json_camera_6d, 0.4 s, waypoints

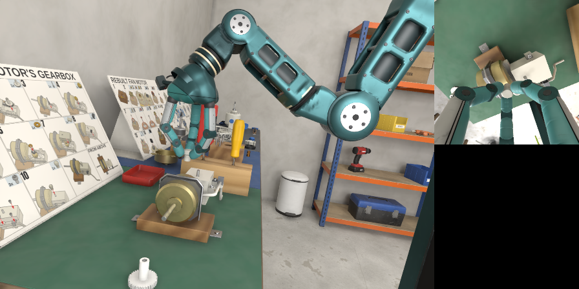R -57 10 553, -13 97 20, 91 3 42, 14, tips 0 -14 152, 14 8 152, -14 8 152. Camera 1077, 13 -97 -20
{"arm": {"position": [-0.057, 0.010, 0.553], "rotation": [-0.399, -0.237, 0.886, 0.908, 0.034, 0.418], "gripper": 0.014, "thumb": [0.000, -0.014, 0.152], "index": [0.014, 0.008, 0.152], "middle": [-0.014, 0.008, 0.152]}}

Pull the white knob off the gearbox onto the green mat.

{"arm": {"position": [-0.119, 0.040, 0.480], "rotation": [-0.485, -0.237, 0.842, 0.864, 0.016, 0.503], "gripper": 0.001, "thumb": [0.000, -0.003, 0.147], "index": [0.000, 0.001, 0.145], "middle": [0.000, 0.000, 0.144]}}
